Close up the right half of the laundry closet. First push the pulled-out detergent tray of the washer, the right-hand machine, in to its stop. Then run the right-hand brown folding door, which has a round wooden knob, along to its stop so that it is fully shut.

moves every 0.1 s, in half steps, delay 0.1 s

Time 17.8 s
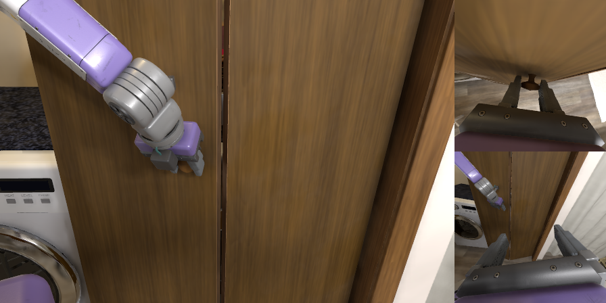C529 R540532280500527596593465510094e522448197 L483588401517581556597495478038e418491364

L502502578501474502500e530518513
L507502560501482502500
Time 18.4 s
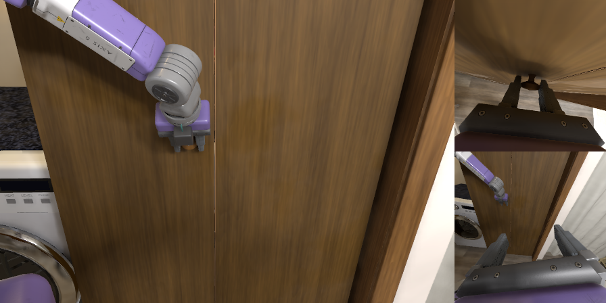C529 R540532280500527596593465510094e522448197 L483588421501581558600495504038e426496367

L506502513
hold
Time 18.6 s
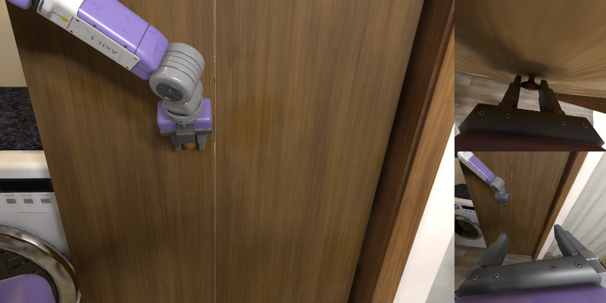C529 R540532280500527596593465510094e522448197 L483588422500582558600496506038e426496367

hold
L503500508
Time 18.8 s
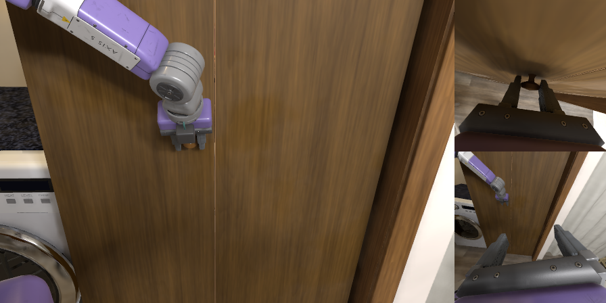C529 R540532279500527596593465510094e522448197 L483588422500582558600496506038e427497367

L501500502500500500518
L500500500
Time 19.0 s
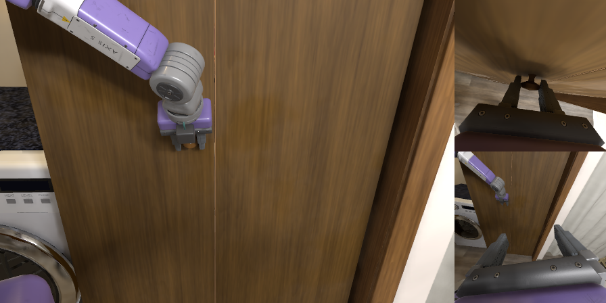C529 R540532280500527596593465510094e522448197 L483588422500582558600496506038e426496367

hold
hold
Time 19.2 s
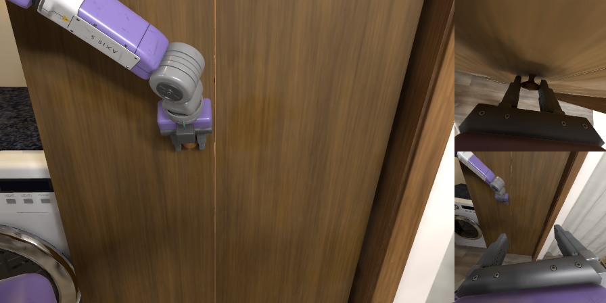C529 R540532280500527596593465510094e522448197 L483588422500582558600496506038e426496367

hold
hold
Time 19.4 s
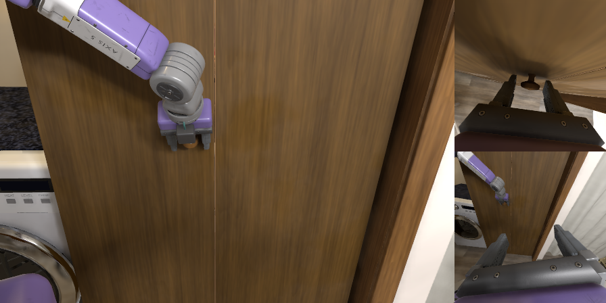C529 R540532280500527596593465510094e522448197 L483588422500582558600496506056e426496367

L499498498500500500538
L499492488
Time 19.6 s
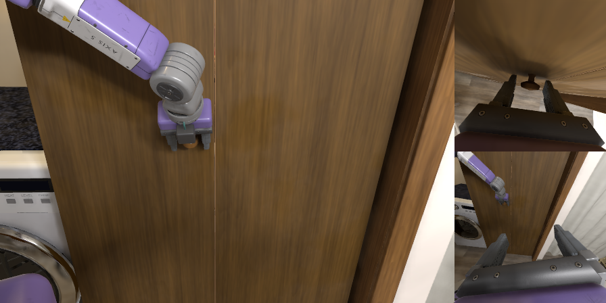C529 R540532280500527596593465510094e522448197 L483588422500582558600496506056e426496367

L499482477
L501468458
